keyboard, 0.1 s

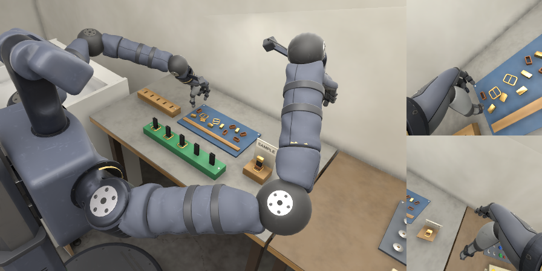R 282 469 657, 0 100 0, 73 0 68, 96, tips 15 -12 123, 21 106 124, 4 106 125, -13 107 122, -28 104 102. L 9 736 1054, -1 100 0, -69 0 -73, 35, tips 15 -13 124, 15 -83 125, 6 -43 74, -10 -40 66, -21 -39 60. Base. Camera 802, 2 66 75, 100 -3 0

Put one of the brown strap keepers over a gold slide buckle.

L> f3 x14 thumb 0 -2 0 index 0 5 0
